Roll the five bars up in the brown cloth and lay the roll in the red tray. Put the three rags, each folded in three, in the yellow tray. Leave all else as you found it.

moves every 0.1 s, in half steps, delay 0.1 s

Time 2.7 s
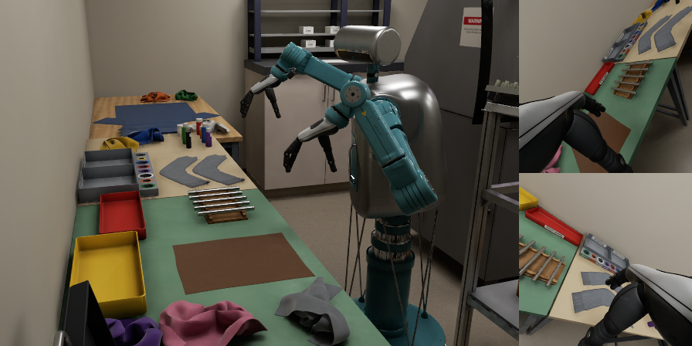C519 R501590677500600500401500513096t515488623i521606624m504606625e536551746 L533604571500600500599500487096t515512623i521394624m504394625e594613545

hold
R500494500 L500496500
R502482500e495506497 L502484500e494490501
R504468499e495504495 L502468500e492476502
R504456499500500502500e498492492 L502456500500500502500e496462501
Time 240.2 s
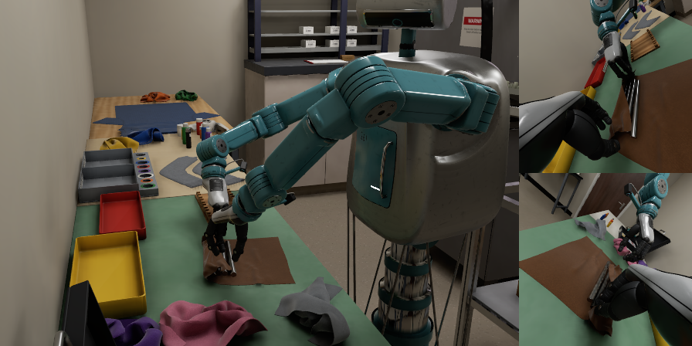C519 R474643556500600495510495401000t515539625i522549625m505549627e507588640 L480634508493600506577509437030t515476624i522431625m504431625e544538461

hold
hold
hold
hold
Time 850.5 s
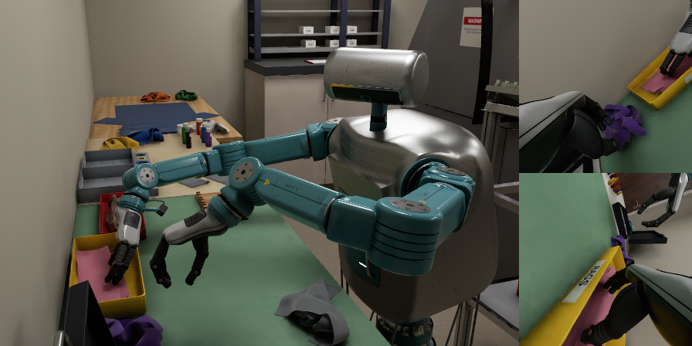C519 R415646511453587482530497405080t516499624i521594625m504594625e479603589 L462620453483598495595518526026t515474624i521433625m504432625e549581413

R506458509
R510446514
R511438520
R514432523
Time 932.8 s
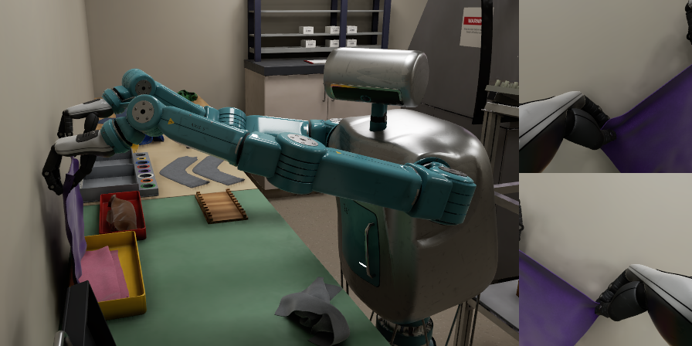C519 R390582535471591470411463475000t514539625i521548625m504549627e478583591 L405586481460591507589537524000t516459624i521445625m504448624e514570468

hold
hold
hold
hold
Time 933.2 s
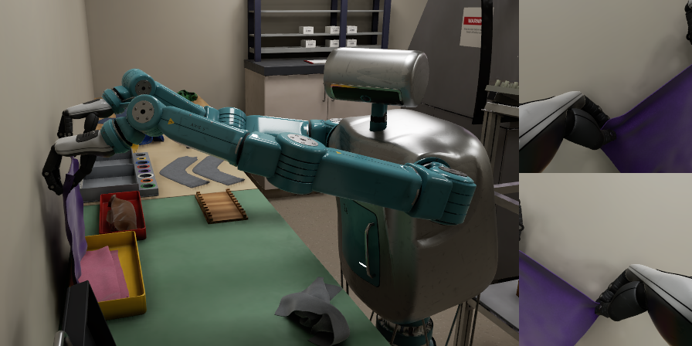C519 R390582535471591470411463475000t514539625i521548625m504549627e478583591 L405586480460591507589537524000t516459624i521445625m504448624e514570468

hold
hold
hold
hold
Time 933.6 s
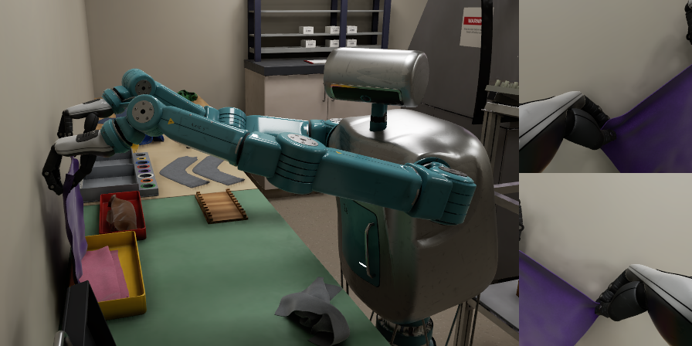C519 R390582535471591470411463475000t514539625i521548625m504549627e478583591 L405586480460591507589537524000t516459624i521445625m504448624e514570468

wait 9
L500502498
R500504502 L502504500
R502510501e499504513 L502510500
R502514501 L504514499
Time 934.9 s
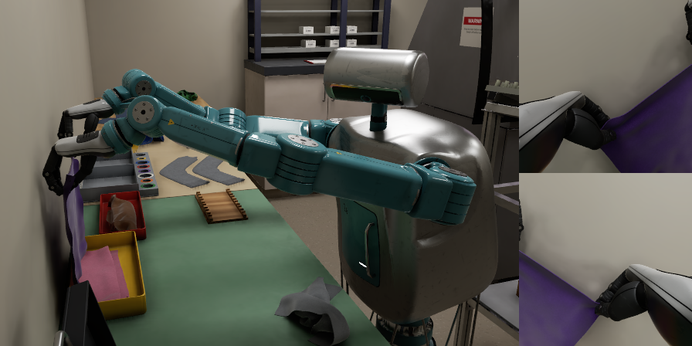C519 R390583535471591470411463475000t514539625i521548625m504549627e478583591 L405586481460591507589538524000t516459624i521445625m504448624e515571467

R505516503 L504518501e505500478
R509518502 L506518501
R511516504 L511514502
R514512505 L515512503
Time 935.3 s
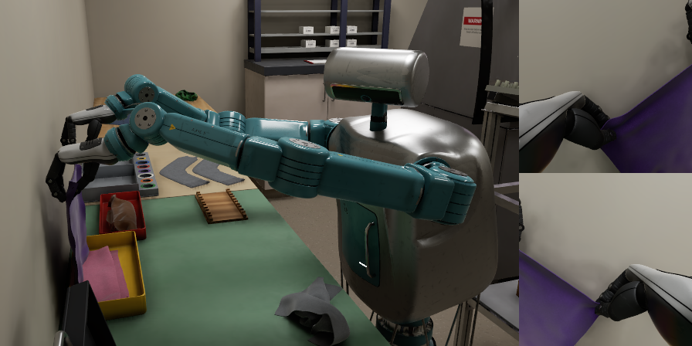C519 R391586536470591471411463475000t514539625i521548625m504549627e478586594 L406590481460591507589538524000t516459624i521445625m504448624e515571463

R516512506 L517512504
R518510506 L520510506
R518512506 L520512506
R520514506 L519512504
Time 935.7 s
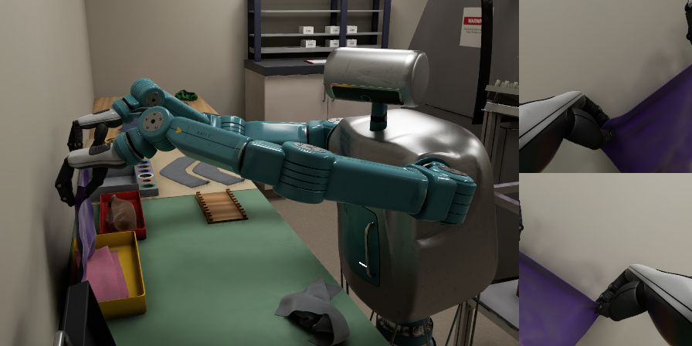C519 R395589537470591471411463475000t514539625i521548625m504549627e478590598 L410592482460591507589538524000t516459624i521445625m504448624e517571456

R520516506 L519514504
R518514506 L517514504
R511508504 L511510502
L504504501
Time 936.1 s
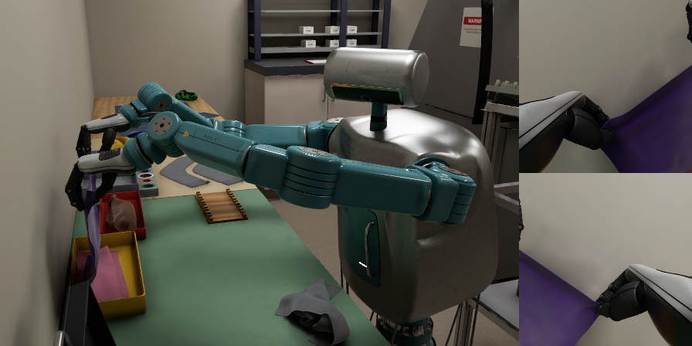C519 R399592538470591470411463475000t514539625i521548625m504549627e479594603 L413595483460591507589538524000t516459624i521445625m504448624e519572451

hold
hold
hold
hold
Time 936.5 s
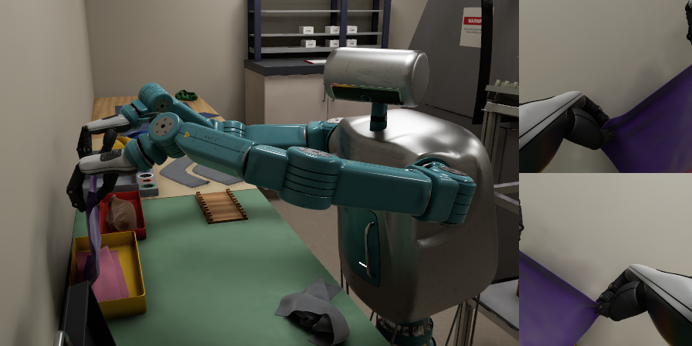C519 R399592538470591470411463475000t514539625i521548625m504549627e479594603 L414595483460591507589538524000t516459624i521445625m504448624e519572450

hold
hold
hold
hold
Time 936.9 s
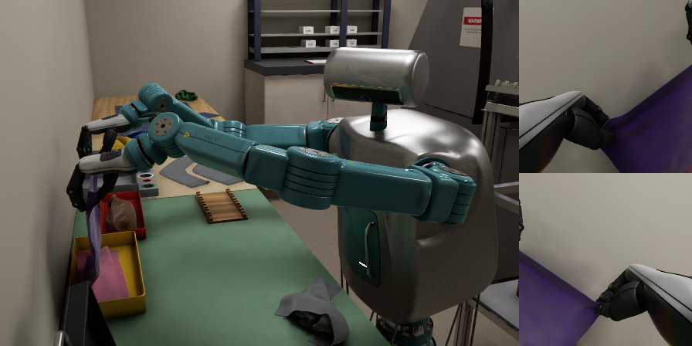C519 R399592538471591470411463475000t514539625i521548625m504549627e479594603 L414595483460591507589537524000t516459624i521445625m504448624e519572450

hold
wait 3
L502498500
R500498502 L502496500
R503496503 L504488501
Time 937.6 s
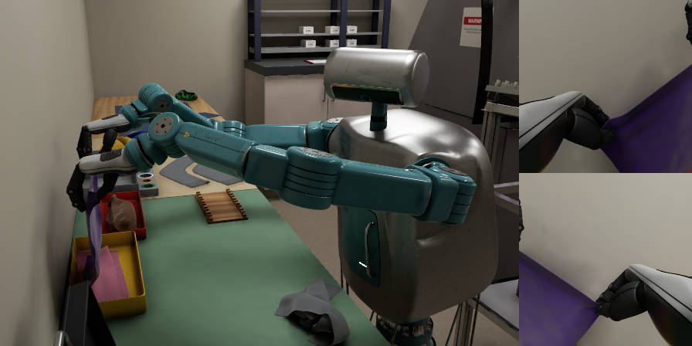C519 R399592538471591470411463475000t514539625i521548625m504549627e479594603 L414595483460591507589537524000t516459624i521445625m504448624e519572450

R505494505 L507484502
R507494504 L509482504
R509496504 L511486504
R512500505 L515494505
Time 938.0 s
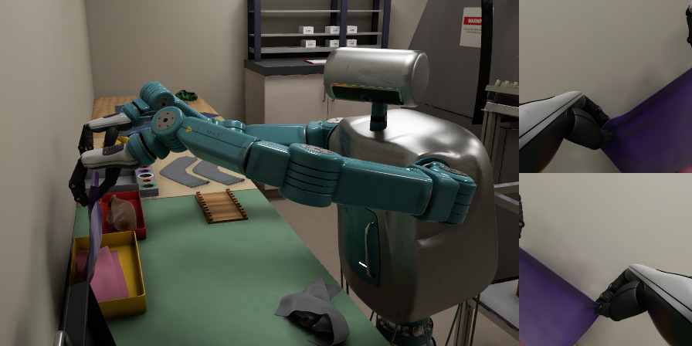C519 R400591538470591470411463475000t514539625i521548625m504549627e479594604 L415592484460591507589538524000t516459624i521445625m504448624e519570450

R516502506 L520502506
R520506507 L522506507e508494484
R520508506 L522508505e512490483
R511504504 L515506503e507496488
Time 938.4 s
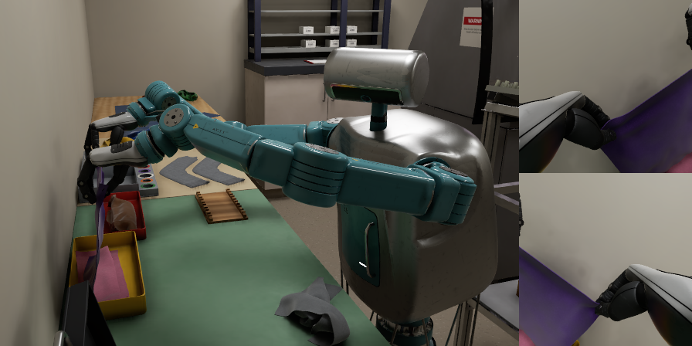C519 R403591540470591470411463475000t514539625i521548625m504549627e479596607 L419592485460591507589538524000t516459624i521445625m504448624e521569447

hold
hold
hold
hold
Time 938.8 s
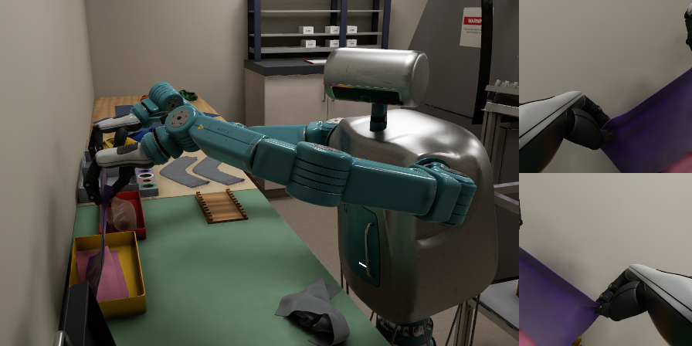C519 R405592540470591470411463475000t514539625i521548625m504549627e480597608 L421593485460591507589538524000t516459624i521445625m504448624e522569446

hold
L500500500
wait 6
R502502501 L502502500
R504504501 L504504499
R508510500 L510512498
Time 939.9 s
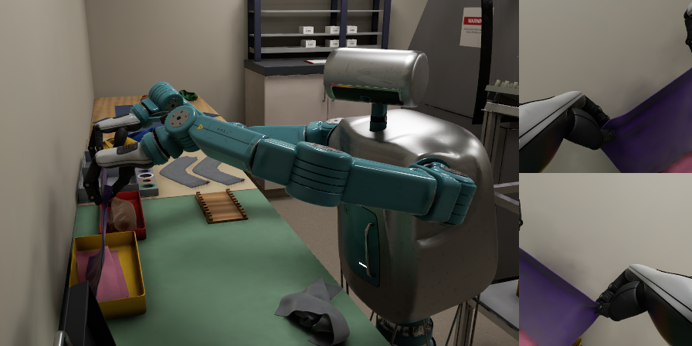C519 R405592540471591470411463475000t514539625i521548625m504549627e480597608 L421593485460591507589538524000t516459624i521445625m504448624e522569446

R515514501 L514518499
R518518500 L518522500
R520520499 L520524499
R522522499 L520524497
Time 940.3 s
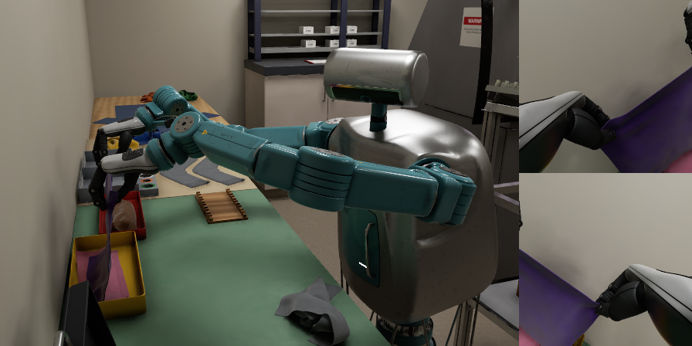C519 R408594540470591470411463475000t514539625i521548625m504549627e480599610 L424596485460591507589538524000t516459624i521445625m504448624e523570443

R520520499 L520526497
R521520501 L520526499
R521522501 L519528502
R519522502 L518526500e509504486
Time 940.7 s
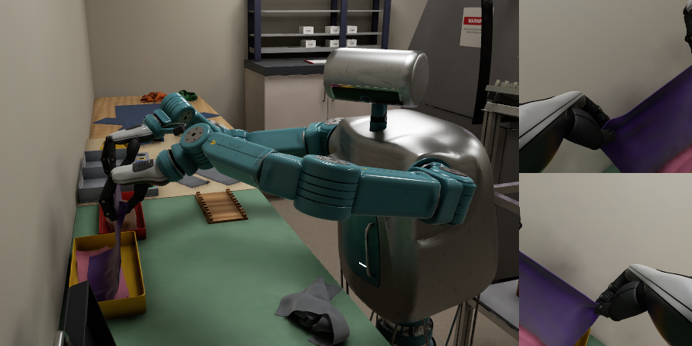C519 R412599540470591470411463475000t514539625i521548625m504549627e482603613 L428602485460591507589538524000t516459624i521445625m504448624e525572439

R515522503 L516526500
R515520501 L515524501
R513520501 L513526501
R509520502 L511524502
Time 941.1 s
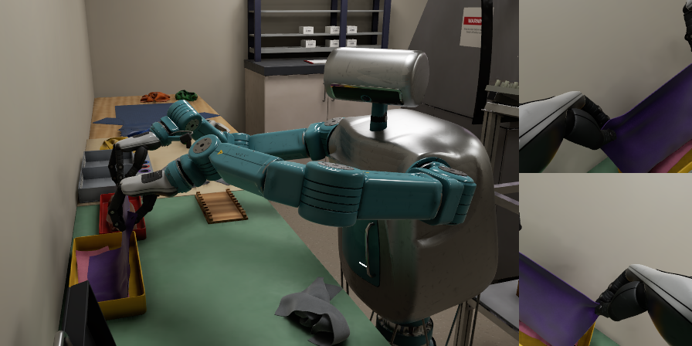C519 R416604540470591470411463475000t514539625i521548625m504549627e483606616 L432607485460591507589538524000t516459624i521445625m504448624e526574436

R505518503 L506520501
L502512500
hold
R500500500
